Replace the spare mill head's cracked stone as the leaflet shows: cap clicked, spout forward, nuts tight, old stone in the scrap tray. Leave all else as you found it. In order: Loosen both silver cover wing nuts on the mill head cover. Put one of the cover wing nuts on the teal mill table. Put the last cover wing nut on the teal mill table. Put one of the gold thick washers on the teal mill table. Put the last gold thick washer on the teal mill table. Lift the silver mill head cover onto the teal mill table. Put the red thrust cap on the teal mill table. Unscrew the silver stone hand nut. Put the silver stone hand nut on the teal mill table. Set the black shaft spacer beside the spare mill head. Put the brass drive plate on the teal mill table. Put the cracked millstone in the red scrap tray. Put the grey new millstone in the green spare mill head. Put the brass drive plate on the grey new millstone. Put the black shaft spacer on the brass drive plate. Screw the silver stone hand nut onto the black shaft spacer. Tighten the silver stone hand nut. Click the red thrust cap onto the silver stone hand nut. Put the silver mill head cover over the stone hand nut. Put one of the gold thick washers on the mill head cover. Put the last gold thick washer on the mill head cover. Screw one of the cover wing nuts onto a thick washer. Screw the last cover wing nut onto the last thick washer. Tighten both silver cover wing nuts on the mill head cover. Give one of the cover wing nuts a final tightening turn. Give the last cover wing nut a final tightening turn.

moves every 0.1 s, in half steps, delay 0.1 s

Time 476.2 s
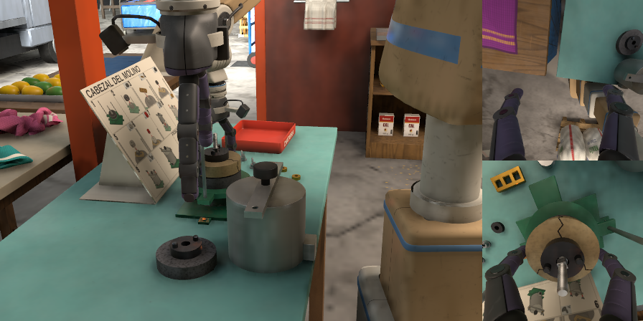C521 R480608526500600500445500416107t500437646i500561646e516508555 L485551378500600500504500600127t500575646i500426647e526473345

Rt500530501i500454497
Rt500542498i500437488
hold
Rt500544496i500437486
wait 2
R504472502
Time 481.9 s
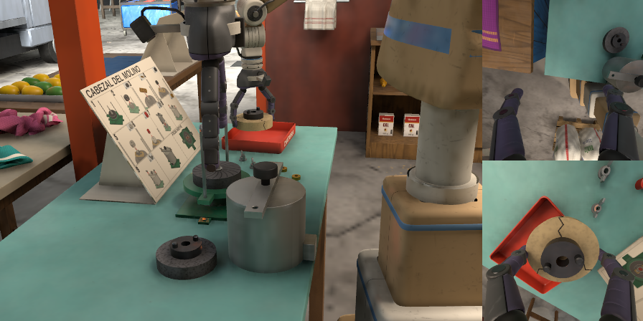C521 R503610614500600500411500454102t500440647i500559647e547506607 L489551394500600500503500600127t500575646i500426647e530473361

hold
R510492528
R517496553
R517508550
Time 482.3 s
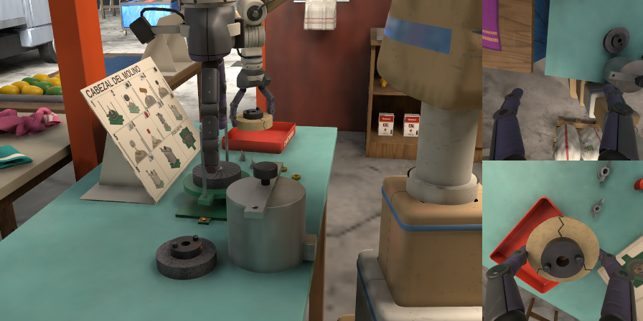C521 R504611617500600500411500454102t500440647i500559647e548507607 L489551394500600500503500600127t500575646i500426647e530473361

R511516530
R506514513
R505506506
hold
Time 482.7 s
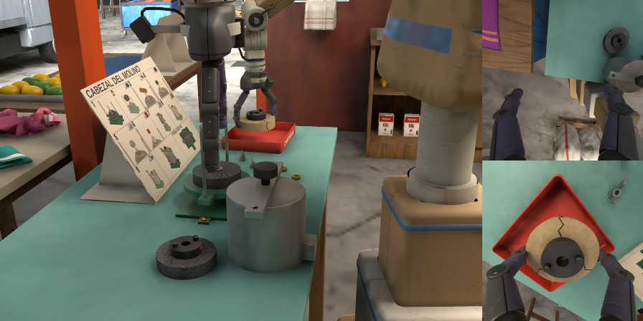C521 R506615624500600500411500454102t500440647i500559647e547510606 L489551394500600500503500600127t500575646i500426647e530473361

R504494499
hold
hold
R502490499
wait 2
